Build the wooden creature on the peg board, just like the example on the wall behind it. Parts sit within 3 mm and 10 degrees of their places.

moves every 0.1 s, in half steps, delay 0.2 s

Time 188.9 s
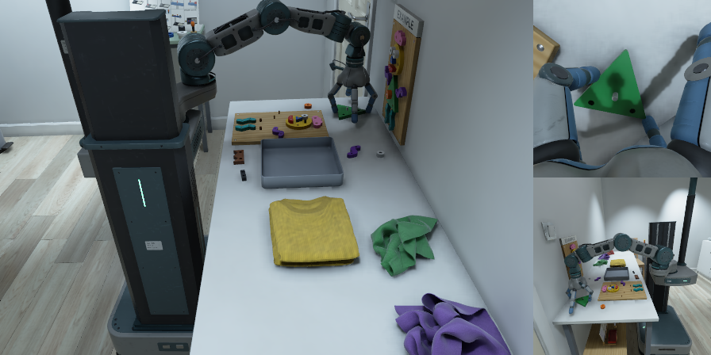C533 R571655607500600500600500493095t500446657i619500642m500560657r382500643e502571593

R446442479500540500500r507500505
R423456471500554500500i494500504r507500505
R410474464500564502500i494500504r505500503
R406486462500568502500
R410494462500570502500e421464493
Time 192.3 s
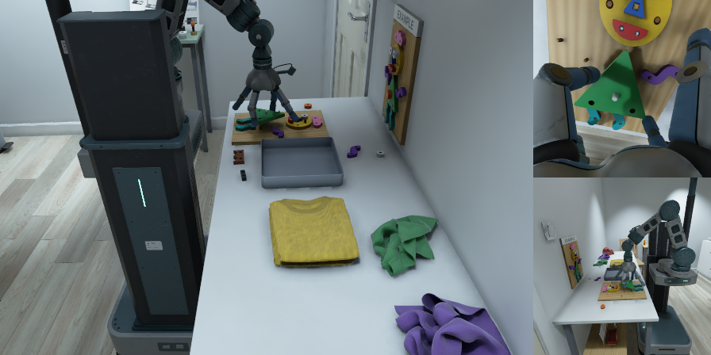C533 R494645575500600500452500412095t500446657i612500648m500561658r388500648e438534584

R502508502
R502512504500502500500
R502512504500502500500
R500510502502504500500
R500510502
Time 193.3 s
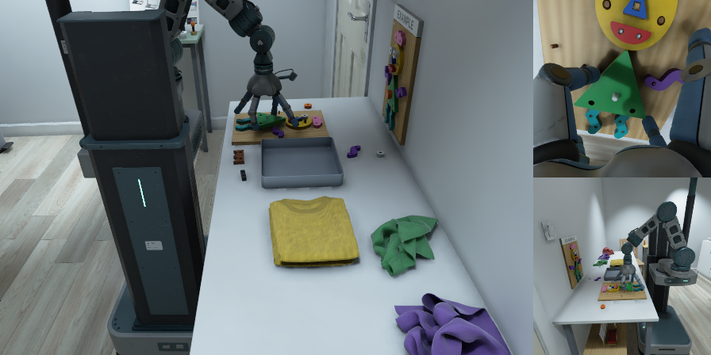C533 R494650576500600500449500414095t500446657i613500647m500561658r387500648e441535584

R500512500
R500510500
R500506500
hold
hold
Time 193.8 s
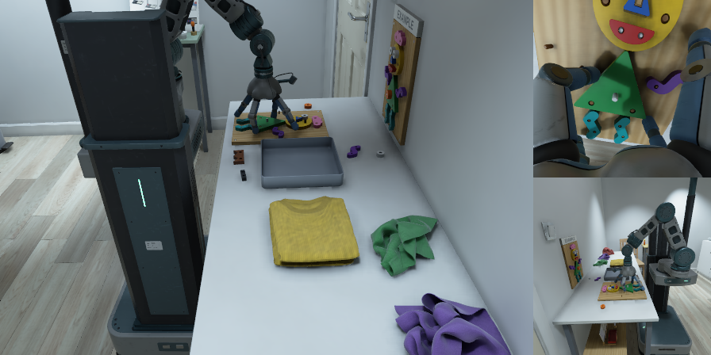C533 R494652576500600500449500414095t500446657i613500647m500561658r387500648e443536584

Rt500495500i502500499m500504500r499500499
Rt500494500
Rt500494500
Rt500494500i501500499m500504500r499500499
Ri501500499m500504500
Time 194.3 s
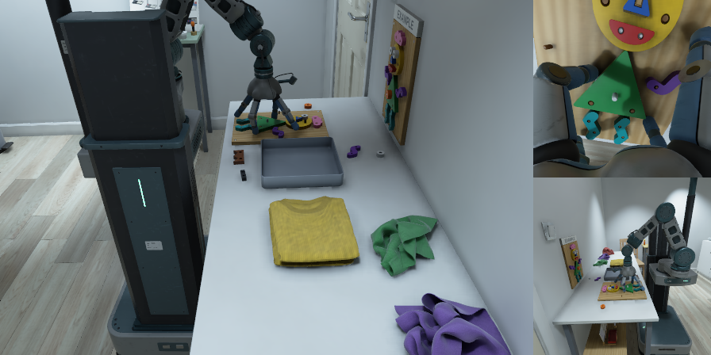C533 R494652576500600500449500414102t500442657i614500646m500563658r387500647e443536584

Rr499500499
Rt500496500i501500499r499500499
Rt500495500r499500499
Rt500494500i501500499r499500499
Ri501500499r499500499
Ri501500499r499500499
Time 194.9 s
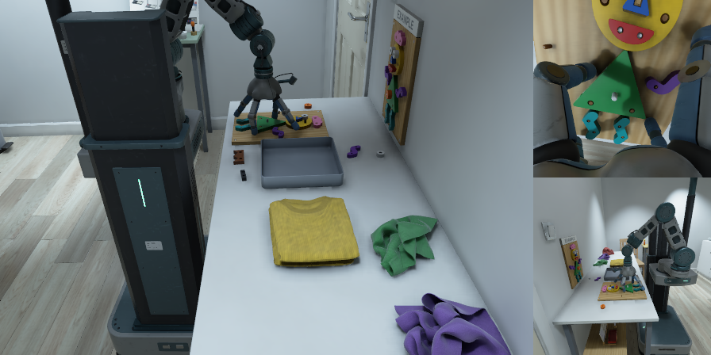C533 R494652576500600500449500414109t500439657i616500645m500567658r385500646e443536584

Rr499500499
Ri501500499r498500498
R500492502i501500499r497500498
R500480502i501500499r497500497
R500472504i501500499r497500498
R500476502t500499500i502500499r499500499
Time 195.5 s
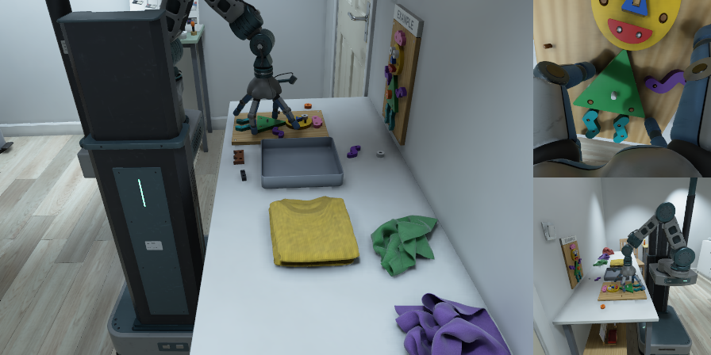C533 R494651576500600500449500414111t500437657i617500644m500567658r383500644e443536584

R502484500t500502500i502500498m500501500r498500498
Rt500503500i501500499r499500499
Rt500503500i501500499
Ri501500499r498500498
hold
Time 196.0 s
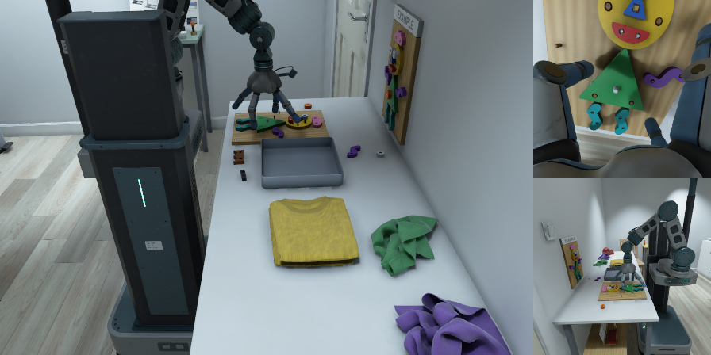C533 R494647576500600500449500414112t500436657i619500642m500568658r380500641e440535584

R500496498t500506500i505500496m500495500r496500497
R506484495500494500500t500512500m500489500
R517472488500484500500t500512500m500489500
R540468476500468500500t500512500m500489500
R561472462500454500500t500512500m500488500
R576484451500440500500t500512500m500488500
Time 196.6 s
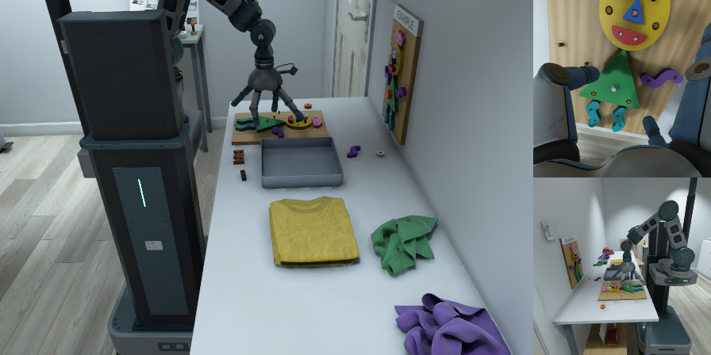C533 R496644575500600500454500411094t500447657i624500638m500560658r376500638e440534584

R582494448500432500500t500512500m500488500
R580500451500428500500t500512500m500488500e566528476
R576500453500426500500t500507500m500487500e560528477
R572500453500424500500t500505500m500487500e558526477
R572500455500424498500m500497499
